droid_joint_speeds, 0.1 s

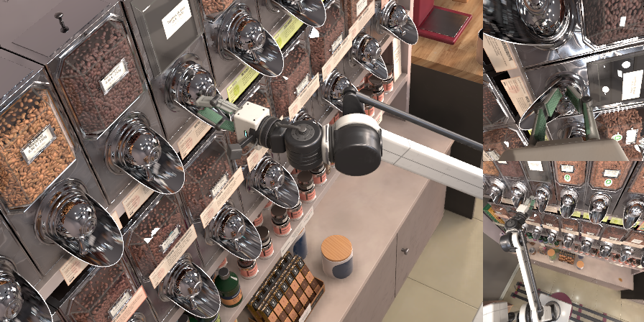R joints -30 7 57 -90 29 3, 712 251 1841, 100 1 0, 0 -5 100, 16. Torso joints 395. Base. Camera -87 1007 2857, 47 -49 -74, -82 -56 -14

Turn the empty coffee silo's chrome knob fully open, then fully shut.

[0.00, 0.05, -0.13, -0.02, 0.00, 0.45, 1.00, 0.000, 0.000, 0.000, 0.00]
